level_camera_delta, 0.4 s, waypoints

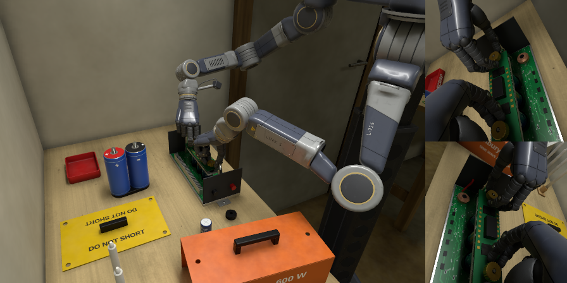R -55 514 867, 0 100 2, 7 2 -100, 26, tips 15 27 124, 24 67 125, 6 67 125, -10 42 60, -21 39 55. L 10 514 736, 0 100 -1, 70 -1 -72, 24, tips 16 -27 124, 24 -66 125, 6 -66 125, -10 -42 58, -22 -40 53. Base. Camera 611, 1 51 86, 100 -3 0

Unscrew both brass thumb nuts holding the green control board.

R501500499500593501501t500500500i500500500m500500500r500498505l500500503 L500499500501594500502t500500500i500499500m500499501r500501506l501502504 B500500500
